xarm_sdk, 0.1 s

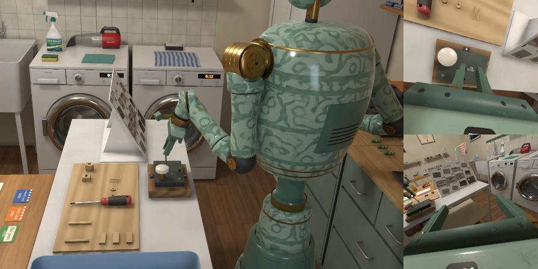R 332 -237 196, 80 58 -14, 58 -81 -1, 110. L 336 308 144, 27 22 -94, 88 -46 14, 25. Base. Camera -981 1098 910, 74 -53 -41, -56 -83 6
right.set_servo_cartesian([332.0, -236.9, 196.0, -174.8, -81.7, 30.4])
right.set_gripper_position(850)
left.set_servo_cartesian([336.3, 307.6, 144.3, 171.3, -18.3, 65.1])
left.set_gripper_position(194)
base.move(0.0, 0.0, 0.0)

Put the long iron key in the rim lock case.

right.set_servo_cartesian([331.9, -236.7, 196.2, -174.9, -81.7, 30.5])
left.set_servo_cartesian([317.0, 271.4, 140.6, 178.0, -23.4, 63.9])
left.set_gripper_position(134)
